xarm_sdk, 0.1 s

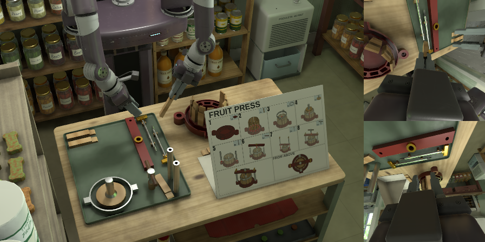R 419 -84 1028, 4 51 -86, -100 1 -4, 31. L 408 62 1047, 4 -51 -86, -33 -82 47, 7. Base. Camera 1648 -334 2173, -68 23 -69, 32 95 1
right.set_servo_cartesian([419.5, -83.6, 1028.4, -177.5, 30.8, -89.1])
right.set_gripper_position(283)
left.set_servo_cartesian([408.4, 61.7, 1047.0, 151.2, -11.6, -16.0])
left.set_gripper_position(63)
base.move(0.0, 0.0, 0.0)

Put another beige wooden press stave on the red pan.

right.set_servo_cartesian([408.9, -144.7, 999.6, -178.2, 21.7, -89.1])
left.set_servo_cartesian([376.5, 100.0, 1041.1, 166.9, -8.5, -31.7])
left.set_gripper_position(0)
